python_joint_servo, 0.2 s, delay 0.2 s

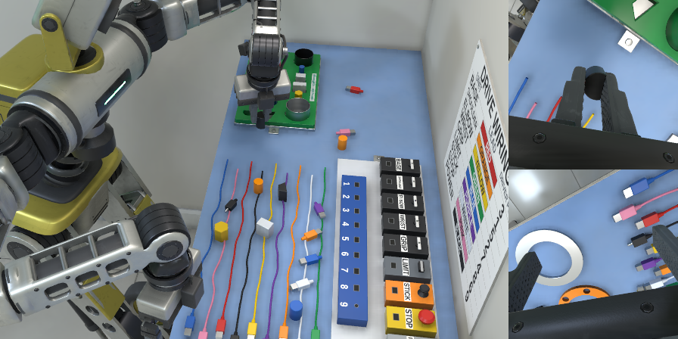R joints 104 72 -94 115 -82 97 -136, 380 -315 982, 0 0 -100, 0 100 0, 110. L joints 96 61 -93 131 97 -103 15, 303 248 940, -13 20 -97, 83 56 1, 17. Torso joints 373. Base. Camera 680 -759 1800, -26 68 -69, 93 36 0
right.servo_j([1.816, 1.248, -1.634, 2.004, -1.428, 1.691, -2.380])
right.gripper.move(0.110)
left.servo_j([1.669, 1.057, -1.615, 2.285, 1.689, -1.802, 0.253])
left.gripper.move(0.017)
torso.move(0.373)
base.move(0.000, 0.000, 0.000)

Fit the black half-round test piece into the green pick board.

right.servo_j([1.803, 1.252, -1.642, 2.010, -1.441, 1.675, -2.380])
left.servo_j([1.641, 1.333, -1.617, 2.311, 1.746, -1.770, 0.669])
left.gripper.move(0.000)
torso.move(0.380)
